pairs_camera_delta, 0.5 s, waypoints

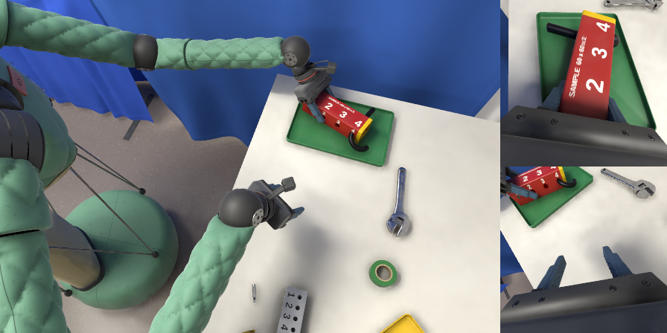R 93 82 882, 53 -3 85, 65 66 -39, 70. L 235 -169 1092, 53 72 45, -64 69 -34, 60. Camera 913, -3 -48 -88

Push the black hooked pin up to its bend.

R: position x=+0 y=+0 z=+0 | L: position x=+0 y=+2 z=+1 rotation rx=-0.3 ry=+0.3 rz=-0.1 grip=+22
